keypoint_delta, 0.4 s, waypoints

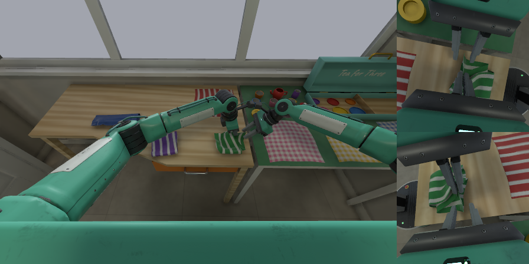R 230 615 470, -61 79 0, 0 0 100, 31. L 176 603 465, 34 94 0, 0 0 -100, 4. Base. Head 0 52. Camera 1396, 0 79 61, 100 0 0

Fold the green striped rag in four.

R498501500500500511500500489 L500500500500500504500500495
